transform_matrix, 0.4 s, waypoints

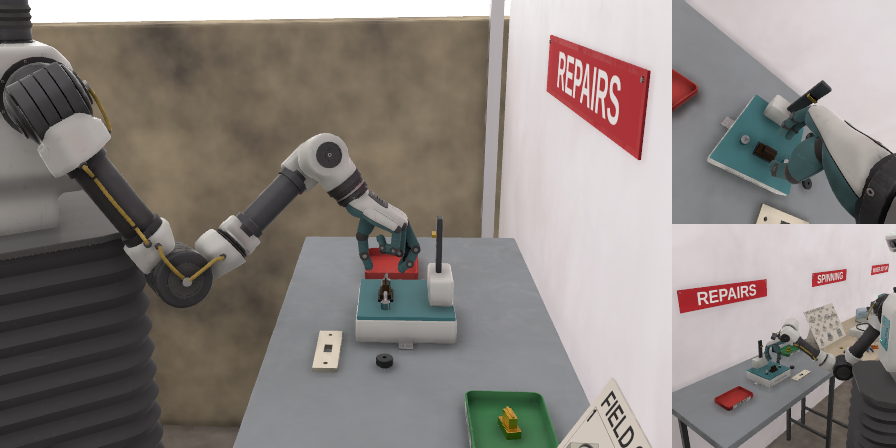R 521 -319 115, 0 0 -100, 83 -56 0, 43, tips 15 18 124, 24 75 125, 6 75 125, -10 40 66, -21 39 60. Base. Camera -153 -1356 591, 46 83 -31, 87 -49 -2
matrix: 0.559 0.829 -0.003 0.521 0.829 -0.559 0.000 -0.319 -0.002 -0.002 -1.000 0.115; gripper: 0.043; thumb: 0.015 0.018 0.124; index: 0.024 0.075 0.125; middle: 0.006 0.075 0.125; ring: -0.010 0.040 0.066; little: -0.021 0.039 0.060
base: 0.000 0.000 0.000

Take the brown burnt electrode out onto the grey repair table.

matrix: 0.559 0.829 -0.002 0.520 0.829 -0.559 0.000 -0.318 -0.001 -0.002 -1.000 0.097; gripper: 0.030; thumb: 0.015 0.023 0.124; index: 0.024 0.067 0.125; middle: 0.006 0.067 0.125; little: -0.022 0.039 0.059
